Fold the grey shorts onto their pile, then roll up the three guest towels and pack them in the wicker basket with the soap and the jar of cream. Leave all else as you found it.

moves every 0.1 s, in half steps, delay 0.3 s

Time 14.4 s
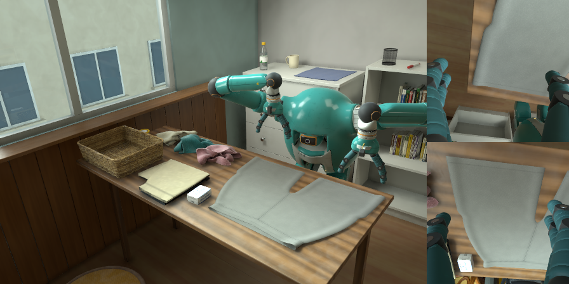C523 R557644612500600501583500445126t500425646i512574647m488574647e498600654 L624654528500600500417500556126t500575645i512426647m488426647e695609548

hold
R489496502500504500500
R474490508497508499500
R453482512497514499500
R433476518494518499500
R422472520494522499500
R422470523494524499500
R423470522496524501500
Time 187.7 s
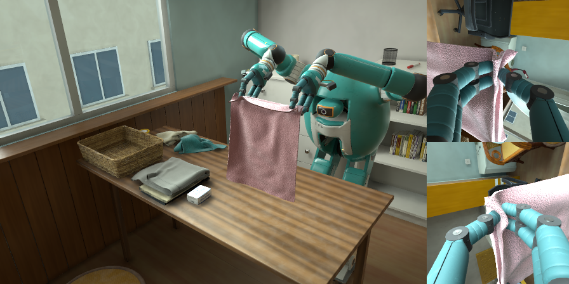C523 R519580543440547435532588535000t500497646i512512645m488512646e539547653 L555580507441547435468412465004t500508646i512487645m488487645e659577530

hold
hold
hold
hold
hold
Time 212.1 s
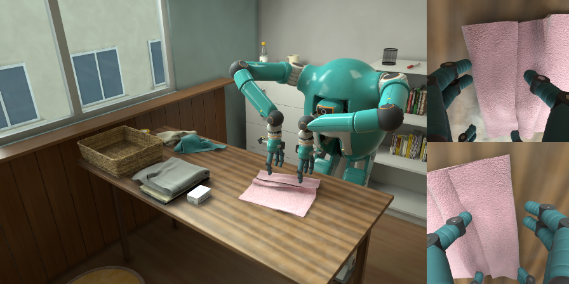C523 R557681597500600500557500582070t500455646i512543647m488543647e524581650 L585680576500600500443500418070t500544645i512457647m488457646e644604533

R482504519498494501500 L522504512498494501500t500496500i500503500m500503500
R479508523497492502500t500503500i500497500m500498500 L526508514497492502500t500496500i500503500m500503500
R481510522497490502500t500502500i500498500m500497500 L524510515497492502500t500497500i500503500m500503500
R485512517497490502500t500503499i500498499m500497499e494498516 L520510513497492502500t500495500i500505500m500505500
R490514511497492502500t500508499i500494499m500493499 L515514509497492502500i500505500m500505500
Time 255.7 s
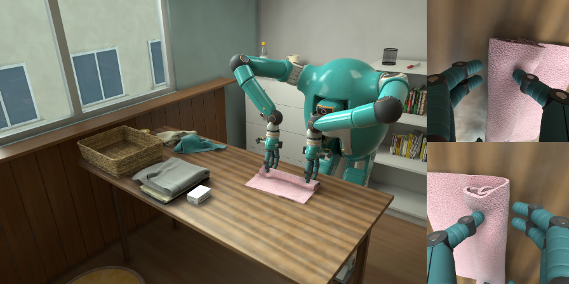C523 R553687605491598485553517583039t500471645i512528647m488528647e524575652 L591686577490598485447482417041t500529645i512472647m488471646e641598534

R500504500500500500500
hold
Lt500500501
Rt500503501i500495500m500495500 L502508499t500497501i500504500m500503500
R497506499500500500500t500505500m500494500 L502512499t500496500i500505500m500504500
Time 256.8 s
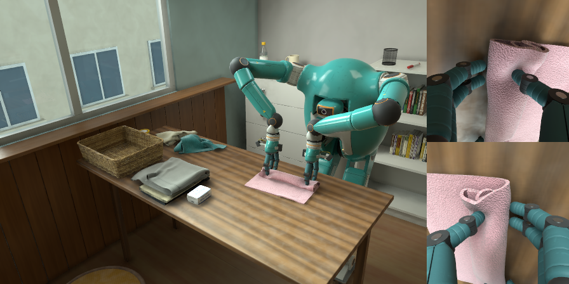C523 R553688604489598482553521583030t500475646i512522647m488521647e524577652 L590687577489598483447480417034t500528645i512478647m488476646e641599535

R496504498498502504500i500494500m500494500 L499512496499500498500i500505500m500504500
R496504498497500502500i500493499m500493499 L499512496497500499500i500505500m500504500
R496504498497500502500i500493499m500493499 L499512496498500501500i500505500m500504500
R496504498495500503500i500493499m500493499 L499510496498500501500i500505500m500504500
R495504496495500503500i500494500m500494500 L498510494496500501500i500505500m500504501
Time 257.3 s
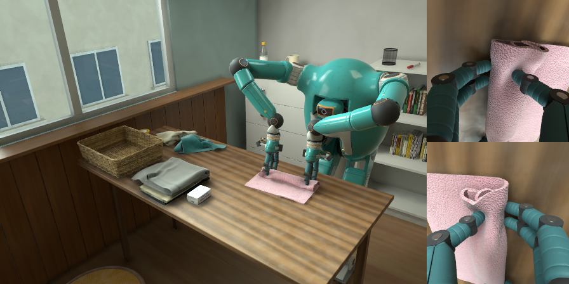C523 R553689604487597480552524582024t500474646i512516647m488515648e523578652 L590688577487597480448476418027t500527644i512485647m488482646e640600535

R495504496495500503500i500494500m500494500 L498510494496500501500i500505500m500504501
R496504498495502503500i500494500m500493500 L498510494497500502500i500506499m500505500
R497504499493502504500i500493499m500493499 L499510496495500503500i500506499m500506499
R496504498492500505500i500493499m500493498 L499510496492500503500i500506499m500506499
Rt500504499i500497499m500496498 Li500505500m500505500
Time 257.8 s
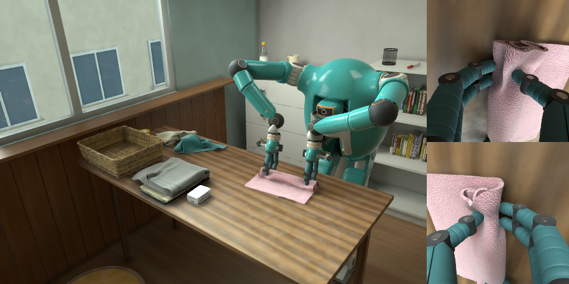C523 R552689603484595475551530581019t500472646i512508647m488508648e522580653 L589688576484595475448470420022t500528644i512491647m488487647e639600536

R497504499t500509498i500495497m500493497 Li500505500m500505500
Rt500514496i500492496m500491496 Lt500501501i500505500m500505500
Rt500514496m500490496 Lm500506499
Ri500492496 Li500502499m500504500
Rm500492496 Lt500495499i500505497m500504498
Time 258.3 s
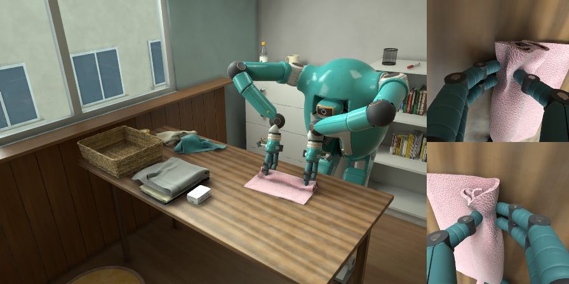C523 R552689603481594470551535579014t500472646i512504647m488503647e522582654 L589688576481594471449465421018t500530645i512496648m488493647e638601536

Lt500490498i500508496m500506497
Lt500487497i500510495m500508495
hold
Lm500506497
Lt500490498i500504498
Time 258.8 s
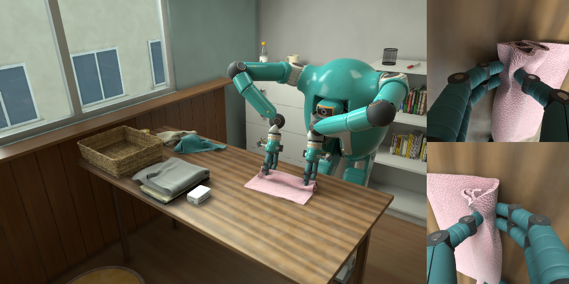C523 R552689603481594470551535579012t500473646i512503646m488502646e522582654 L589688576481594471449465421012t500529645i512502645m488498646e638601536

L503506498
R498494501 L503500498
R498486501 L503494498
R500484500 L502488499i500504498
R500482500503500498500 L502484499503498498500t500492498i500505498m500505498e503482498
R499482503516500492500 L504482502515498490500t500492498e513478494
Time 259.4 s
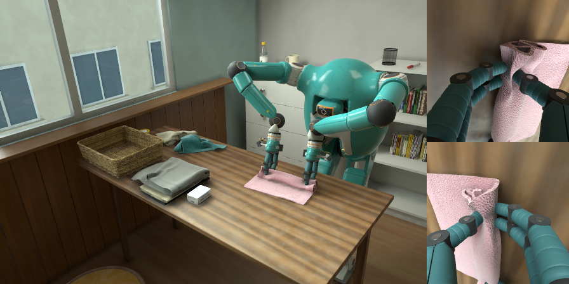C523 R552687603481594471551535579012t500474646i512503646m488502646e522581655 L589687575481594471449465421007t500526644i512504644m488500645e638600536

R501482504528500484500 L505482508527500482500m500506498
R503482505533500481500e513470491 L505482508535500480500
R503482505535500480500e503492498 L507482510535498480500t500493498
R504482507533502478500 L507480510535498480500
R504480507533502478500 L505480508535500480500m500506497
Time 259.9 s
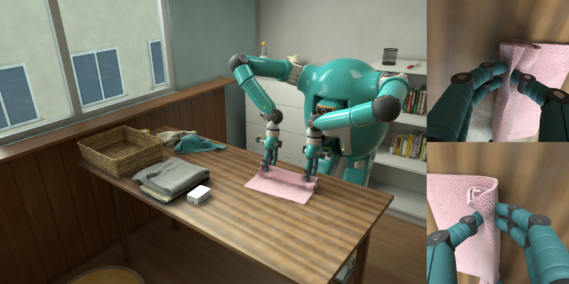C523 R552683604491599487553516583011t500475645i512503646m488502646e524572653 L591682577492599487447485417004t500523644i512504645m488501645e642596534

R504484507536500479500 L507482510535500480500
R504484507536500479500 L507484510535500480500
R505484508533500478500 L507484510535500480500
R504486507533500478500 L505484508533500481500
R503496505533500481500 L503494505530498480500
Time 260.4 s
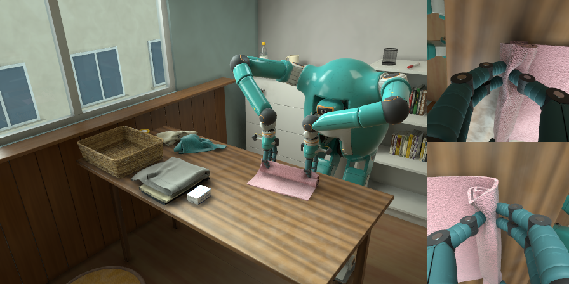C523 R554678606511598518553479582010t500476645i512504646m488503647e525575651 L593677581512598518448522418004t500523644i512503645m488500645e647598531

R502504503530500483500e513534465 L501504502528500481500
R501508502528500484500 L502508499527500482500
R500510500526500485500 L500508500526500485500
R501512502528500484500 L501512502525500484500
R500510500525500484500 L500510500525500484500
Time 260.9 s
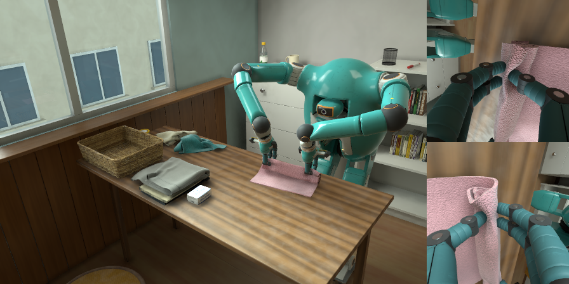C523 R555676608527586543546449572010t500477644i512504647m488504647e527584643 L594675582528585544454552428004t500522644i512503645m488500646e646605532

R496510493520500487500 L496510491520500487500
R490512485516500492500m500490495 L491512482513500491500
R487512480513500494500 L487514480512500492500
R488514482510500493500 L488514479510500493500
R488512482503500498500e521522477 L488512479503500498500
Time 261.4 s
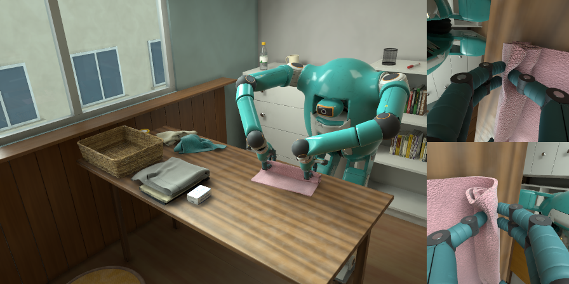C523 R554678606538571559538430560010t500478644i512505647m488504647e531597635 L593678581538571560462571440004t500522643i512503646m488500646e642613536

R488510482497500502500e513506484 L488510479495500503500
R487508480493500504500 L490510481492500505500
R488510482493500504500 L490512481492500505500
R492508488495500503500 L492508488
hold
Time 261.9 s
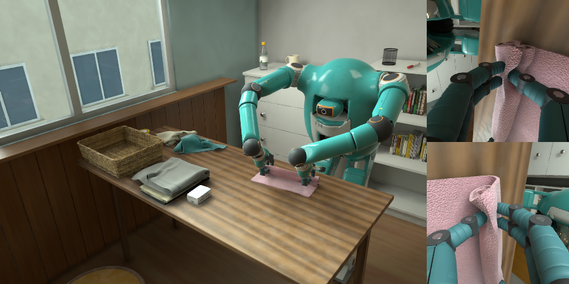C523 R551681601539570560537428559010t500477644i512504647m488504647e536602630 L590681576539569561463572442004t500522643i512502646m488500646e639616538

hold
hold
R499500498487500509500t500507498i500495497m500494496 L497502495486500507500t500495499i500502498m500504498
R498500497473500518500t500499500i500508500m500508499 L493502493472500516500t500502501i500487501m500489501
R498498497468500521500t500492501i500523501m500524500 L494500494467500519500t500509501i500476501m500476501
R497502495468500521500t500489501i500526500m500525500e476446533 L497504495467500519500t500512502i500472501m500471501
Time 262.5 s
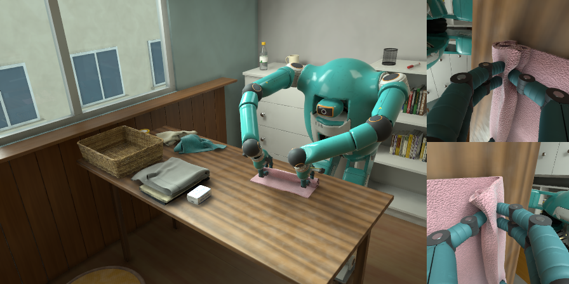C523 R550682600537572558539431561010t500477644i512504647m488504647e535601630 L589682575537572559461570440004t500522644i512502646m488500646e639615538

R496504493469500518500t500490501i500523500m500524500 L497504495468500521500t500511501i500473500m500472499
R496504493469500518500t500495500i500512499m500512499 L497502495470500520500t500507501i500484500m500484499
R497504495469500518500m500505500e487458528 L498502497470500517500t500502500m500494499
R498502497470500517500i500501500 L498502497470500517500i500498500
R498502497474500515500 L499504498475500516500t500499500m500502500
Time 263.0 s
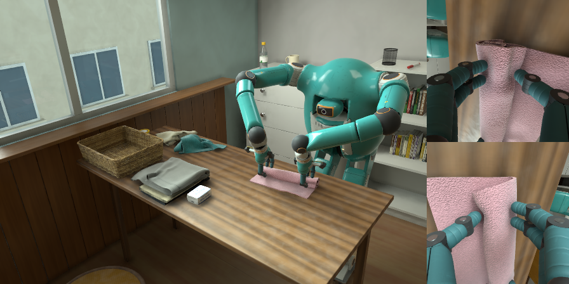C523 R549683598522591535550459577048t500466646i512531647m488531647e528587640 L587683572522591534451540423047t500534645i512471647m488469647e644605533

R498502497478500514500 L499502498478500514500
R498500497482500512500i500499500 L498500497482500512500
R498496497482500509500 L498496497483500511500m500502501
R498492497486500507500 L498494497487500509500e497478502
R497490495490500507500 L498492497489500505500
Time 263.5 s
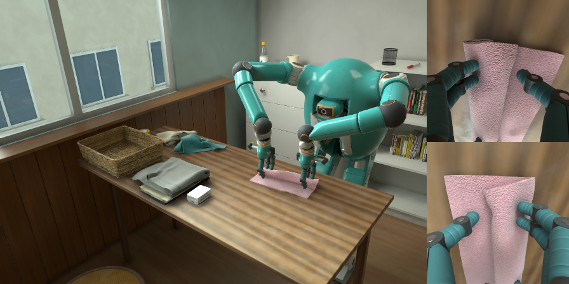C523 R548684596507599512554486583051t500466645i512534647m488533647e527579645 L586684571508599511447513416051t500534646i512467647m488466646e645599532

R498492497492500505500e506480501 L497490495491500504500
R500492500493500504500i500499500 L499492498493500504500
R503484501 L501484502
R502480503 L503478505
R504482507 L505482508
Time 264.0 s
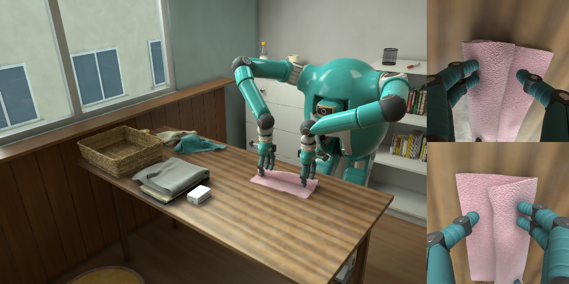C523 R547682595500600501554499584051t500466645i512533647m488533647e527574647 L586682570501600500447501415050t500534646i512467647m488467647e645595533

R507488510 L508488512
R509494513 L510494515m500499500
R509498513 L510498515
R504500509 L507500510
hold
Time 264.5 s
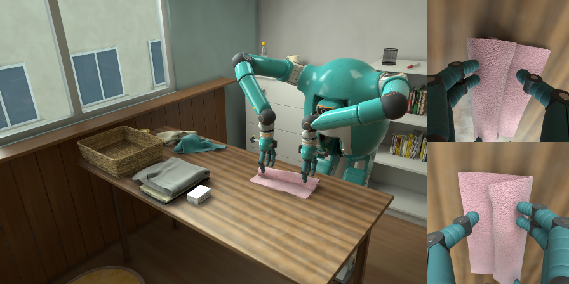C523 R548678597500600500554500584050t500466645i512533647m488533647e527571650 L587677572500600499447499415050t500534646i512467647m488468647e645592532

R500500500
hold
R501500502t500504500i500496500m500495500 L499500503t500496500i500504500m500505500
R504500507497500502500i500495500 L503502508497500502500t500497499i500502499m500503499
R510502515493500504500t500505500 L504502514493500504500t500493499i500505499m500506499
R515506523488500508500m500497499 L508504519487500506500t500499500i500501500m500502500
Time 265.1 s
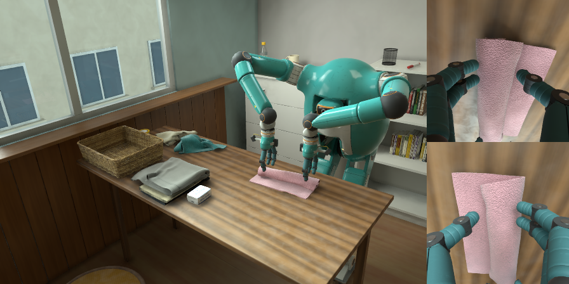C523 R550678599500600500554500584049t500466645i512532647m488532647e527570650 L588677574500600500447500415049t500533646i512467647m488468647e645592532

R516510528485500510500m500499500e489506519 L510510522484502508500t500496499i500503500m500504499
R515514523482498509500 L509514521485502510500t500500501i500501500m500500501
R511518517484500508500 L507518514485500510500t500497500i500502500m500503500
R508524509488500508500 L505526508488500508500t500501501i500500501m500499501
R505532504492500505500 L503534505493500504500m500499500
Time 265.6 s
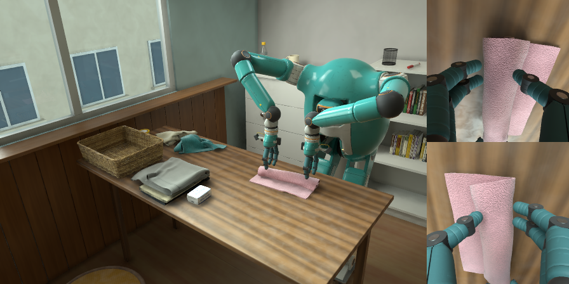C523 R553680604492599489553514583040t500471645i512528647m488528647e525570654 L590679578493599488446486417039t500528645i512472646m488473646e642592534

R501534502 L501534502e487518506
R498530501 L500530500
R498518501 L499518498
R500508500
Rt500499501
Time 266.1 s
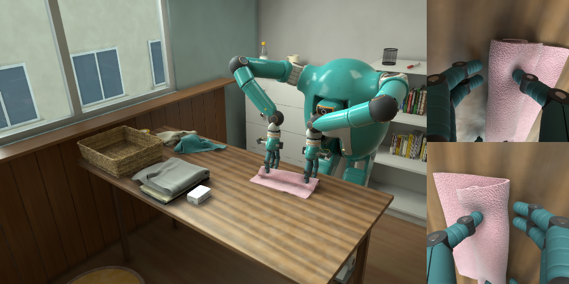C523 R554687605488598482553521582040t500471645i512528647m488528647e524577652 L590687579489598482447479418039t500528645i512471647m488472647e638597536

Lt500502501
Lt500503501
R497504499t500503501i500496500m500495500 Lt500497501i500505500m500505500
R496506498500500500500t500505500i500495500m500494500 L502508499499502498500t500496501i500506500
R494508499t500505500i500495500 L501510497497502499500i500506500m500506500
R494508499498500501500t500505500i500495500m500494500 L501510497t500501500i500506500m500506500
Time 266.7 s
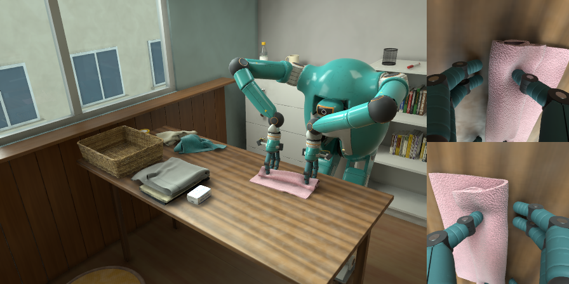C523 R554688605488598482553522582039t500472645i512527647m488527647e523577652 L590687579488598482448479418038t500527645i512472647m488473647e638597536

R496506501498500501500t500499500i500495500m500494500 L502508499498500501500t500501500i500506500m500506500
R497506499498500501500t500499500i500495500m500494500 L501508497498500501500i500506500m500506500
R497506499497500502500i500495500m500494500 L501508497497500499500i500506500m500506500
R496506498497500502500i500495500m500494500 L499508496496500501500i500506500m500506500
R496506498497500502500t500499501i500494500m500493500 L499508496497500502500i500506500m500506500
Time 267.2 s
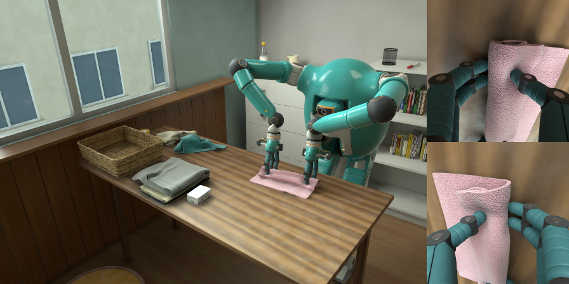C523 R553688605487597479552525582028t500475645i512520647m488519647e523578653 L590687578486597479447475419027t500525645i512481647m488482647e638597536

R496506498495500503500i500494499m500493499 L499506496495500503500i500507500m500506500
R496506498495500503500i500494499m500492499 L498506494495500503500i500507499m500506499
R494506499493500504500i500494499m500492499 L498508494494500502500i500507499m500507499
R496506498493500504500i500494500 L499508496492500503500i500507499m500506499
R496506498492502505500i500494500m500493499 L499506496492500505500i500507499m500506499
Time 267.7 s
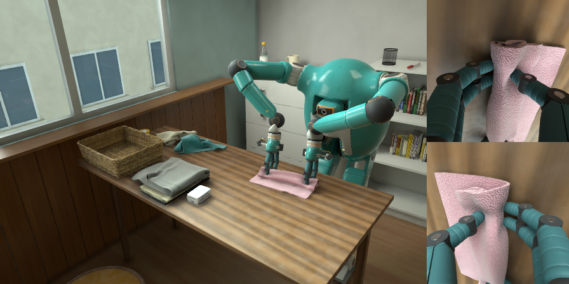C523 R553688604484595474551531580024t500473646i512515647m488513647e522580654 L590688578483595474448469420020t500526645i512489648m488489647e636598537

R496504498492502505500t500502499i500494499m500492499 L499506496492500505500t500500501i500507499m500506500
R496504498t500502499i500493499 Li500507499
Rt500502499i500493499m500492499 Lt500499500m500506500
R497502499500500500500t500502499i500493499 Lt500495498i500503498m500503498
Rt500502499i500493499 Lt500489497i500506497m500506497
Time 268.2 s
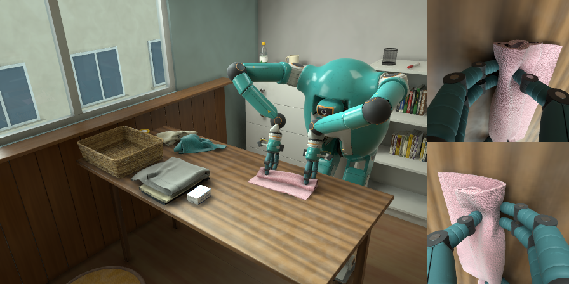C523 R553689604480592468550538578022t500469646i512510647m488507648e521584655 L589688577479592468450461423018t500530646i512495647m488495647e635599539

Rt500501499i500493499 Lt500485496i500509496m500508496
Rt500503499i500497499m500496498 Lt500485496i500509496m500508496
Rt500508498i500495497m500493496
Rt500513498i500493496m500491496
Rt500514497i500492496m500491496
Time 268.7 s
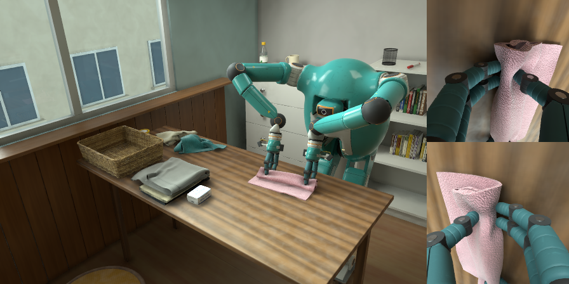C523 R553689604480592467550538578021t500466646i512505647m488503647e521584655 L589688577479592467450461423013t500528645i512498646m488498646e635599538

hold
Ri500494497
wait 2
R498492501m500494497 L502494499
R499484503 L504484502
R509484513509500496500 L512486514508500495500
R516492525516500492500t500511498i500495498m500494497 L520492527515498490500e508490495
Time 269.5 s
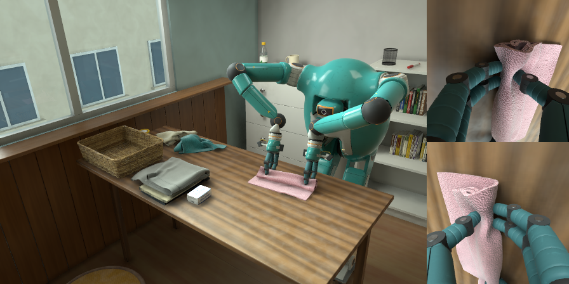C523 R552689603480592467550538578014t500469645i512501645m488499645e521583656 L589688577479592467450461423013t500528645i512499645m488498646e635598538

R520494530518500488500 L525496534518498488500e506492498
R521496532518500488500m500493497 L524496537518500488500t500488497
R521496532519502490500 L524496537520500487500
R521498532521502488500i500494498 L524496537521498488500
R521496532518500488500t500510497i500493497 L524496537519498490500
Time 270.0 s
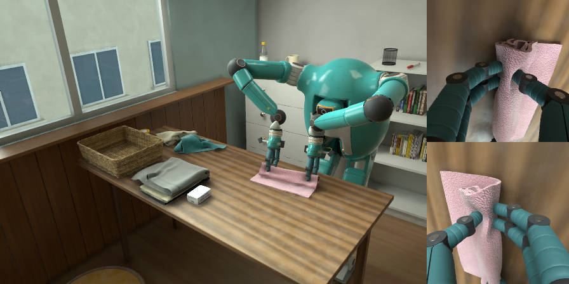C523 R556685609486596477552527581012t500471645i512501645m488499646e522577656 L594685583486596477448473419011t500527645i512499646m488498646e636596538

R517496530521500488500 L522496533520500487500
R504492514526500485500t500510497e509484492 L510492512523500485500
R494486494530500483500e502498496 L497486492528500481500
R490484485531502482500e500510493 L491484482533500481500
R489484483533502481500 L488482482533498481500
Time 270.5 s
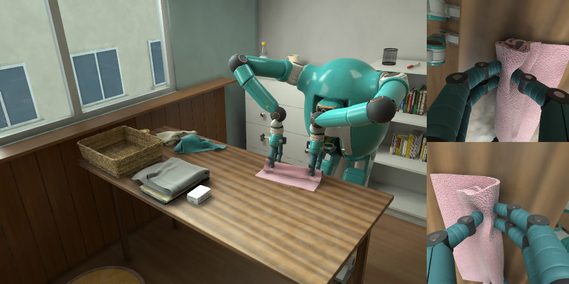C523 R561684617496600496553505584011t500472645i512502646m488500646e524572654 L600684593498600495446495416011t500526645i512498646m488497646e639598536

R489484483533500481500 L488484482531498482500
R489488483530500480500 L490488481528500481500
R489490483528500481500 L490488481527500482500
R489490483528500484500 L488488482528500484500
R489490483528502484500 L490490481528500484500
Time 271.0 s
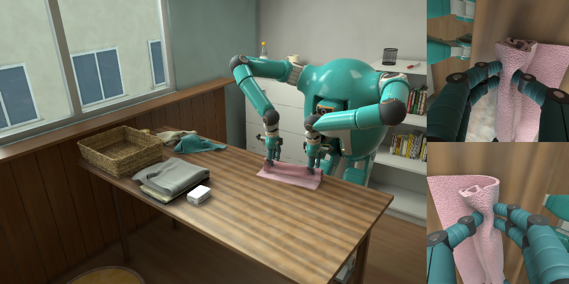C523 R559680614514596524552472581011t500473645i512502646m488500647e524577651 L598679589515596523449528419011t500525645i512498646m488497646e646600532

R488490482530502483500e517534460 L488492479527500482500
R485496477530500483500e523542451 L485496474527500482500
R482502473530500483500e528554448 L480502470530500483500
R481504472530500483500e534564446 L481506467530500480500
R480504470528500484500e541566446 L481504467527500482500m500509496
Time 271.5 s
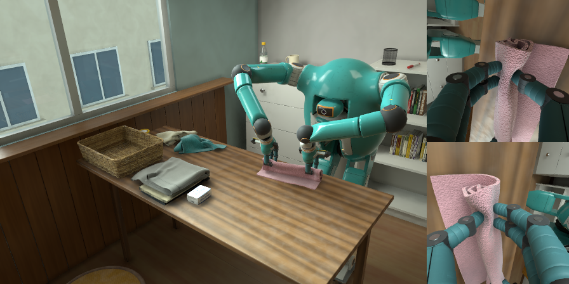C523 R556676609530583547545444570010t500473644i512502646m488500647e528587641 L595676585530583547456556430010t500525645i512498646m488497647e645607533

R482512473515500490500e535554458 L484514472
R485518477 L486522476
R486518478498500504500 L486522476497500502500
R488520482496500505500 L487524477495500503500t500490497
R491512487 L492516484
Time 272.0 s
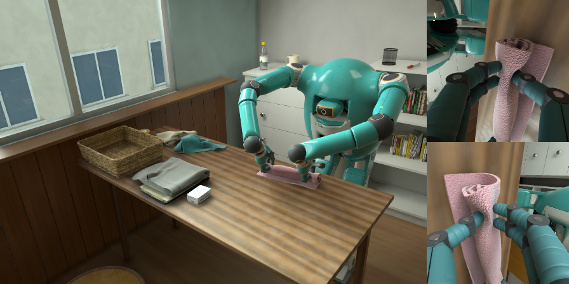C523 R552678602540567562536426557010t500473644i512501646m488500647e536601629 L590678577540567562464574443010t500524645i512497646m488496647e638615539

hold
R498502501
hold
R498500501498500501500t500508498i500494497m500493496 L500500500498500501500m500508496
R496502498487502509500t500501500i500507501m500506500 L497498499487500509500t500499500i500495501m500496500
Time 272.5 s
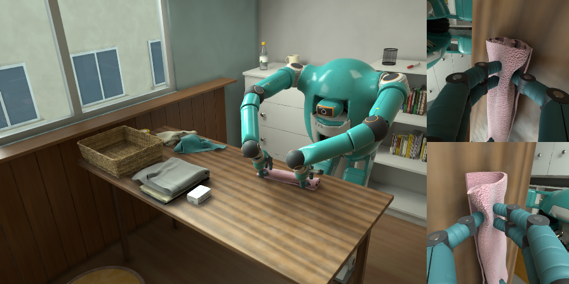C523 R550681598538569561537428558010t500473644i512501646m488500646e538604627 L588681573539569561463572442010t500524645i512497646m488497647e636617540

R497502495472502516500t500487502i500529504m500531503 L497496499474500515500t500515501i500471502m500472502
R497502495467500519500t500477501i500543502m500544501e465436537 L496498498467500519500t500525500i500462501m500461501
R497504495465500520500t500478500i500537500m500538500 L496502498467500522500t500525500i500459499m500460499
R496504493465500520500i500526497m500527497 L497504495468500521500t500515500i500474498
R496502493465500520500 L496502493468500521500t500506500e516456487
